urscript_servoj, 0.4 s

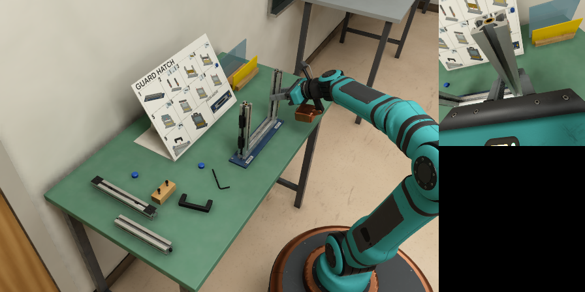R joints 45 -21 132 68 43 90, 507 -248 143, 87 2 -50, 3 -100 1, 30. Camera 17 824 977, 41 -60 -68, -82 -57 0
servoj([0.7858, -0.3663, 2.3058, 1.1920, 0.7449, 1.5732])
rq_move(186)

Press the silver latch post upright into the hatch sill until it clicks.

servoj([0.7844, -0.3598, 2.3174, 1.2103, 0.7371, 1.5492])
rq_move(254)
